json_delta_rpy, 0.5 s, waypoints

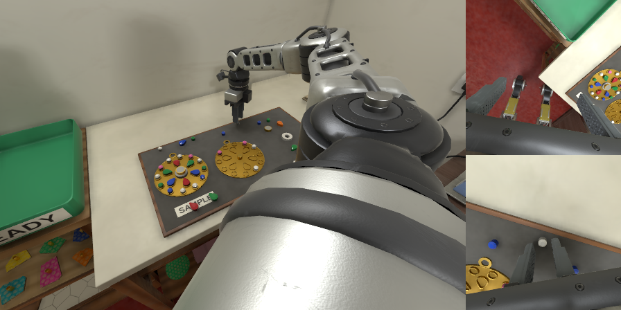R 380 -626 823, 0 0 -100, 0 -100 0, 26. L 462 -12 1089, 0 0 -100, 0 -100 0, 110. Base. Head -60 45. Camera 81 -70 1253, 35 -61 -71, -87 -50 0

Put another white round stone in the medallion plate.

{"right": {"position": {"x": -0.5, "y": 1.8, "z": -17.7}, "rotation": {"roll": -0.3, "pitch": -0.1, "yaw": 0.0}}, "left": {"position": {"x": 0.0, "y": -0.1, "z": 0.1}}, "head": {"pan": 0.1, "tilt": 0.0}}
